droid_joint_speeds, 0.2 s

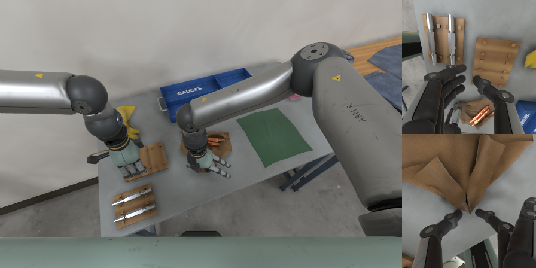R joints 92 2 -118 101 -68 -1 -75, 411 -7 27, -2 -11 -99, -14 -98 11, 24, tips 0 -22 145, 23 101 131, 0 20 146, -23 102 129. L joints 105 50 -115 134 -74 -1 12, 379 223 130, -1 -1 -100, 93 36 -1, 12, tips 0 16 145, 23 -14 146, 0 -14 147, -23 -14 147. Torso joints 815. Base. Head 0 54. Camera 128 2 671, 58 0 -81, 0 -100 0

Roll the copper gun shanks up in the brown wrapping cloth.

[0.00, 0.00, 0.00, 0.00, 0.00, 0.00, 0.00, 0.77, 0.000, 0.000, 0.000, 0.000, 0.000, 0.000, 0.000, 0.006, 0.000, 0.000, 0.000, 0.000, 0.00, 0.00, 0.00, 0.00, 0.00, 0.00, 0.00, 0.91, 0.000, 0.000, 0.000, 0.000, 0.000, 0.000, 0.000, 0.000, 0.000, 0.000, 0.000, 0.000, 0.000, 0.000, 0.000, 0.00, 0.00, 0.00]
